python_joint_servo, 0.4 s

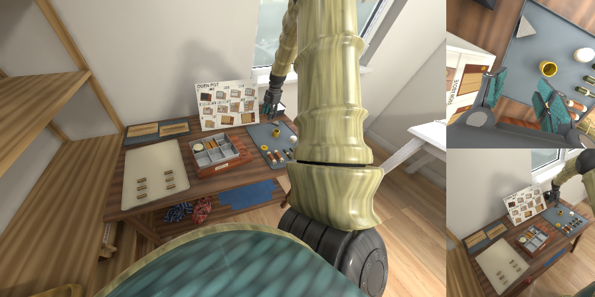R joints 139 25 -34 90 9 -45 51, 644 -718 134, 0 1 -100, -99 15 0, 60. Torso joints 582. Head -33 46. Camera 118 -44 652, 59 -38 -72, -54 -84 0
arm.servo_j([2.434, 0.430, -0.599, 1.569, 0.154, -0.781, 0.895])
arm.gripper.move(0.060)
torso.move(0.582)
head.move(-0.570, 0.798)

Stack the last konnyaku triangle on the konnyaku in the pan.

arm.servo_j([2.369, 0.550, -0.621, 1.363, 0.134, -0.873, 0.836])
head.move(-0.568, 0.798)
